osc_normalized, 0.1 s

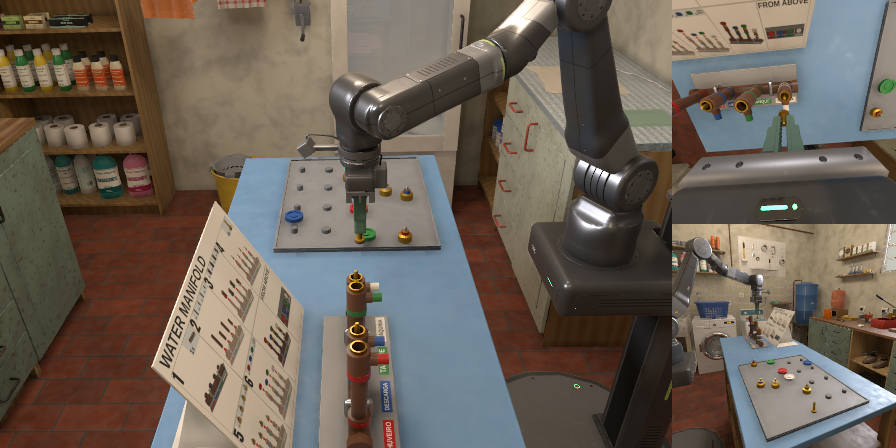R 585 206 256, 0 0 -100, 0 -100 0, 7. Base. Camera 602 1077 791, 2 -85 -52, -100 -1 -3

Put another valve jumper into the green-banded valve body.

[0.034, 0.136, -0.001, 0.000, 0.000, 0.000, 0.99, 0.000, 0.000, 0.000]
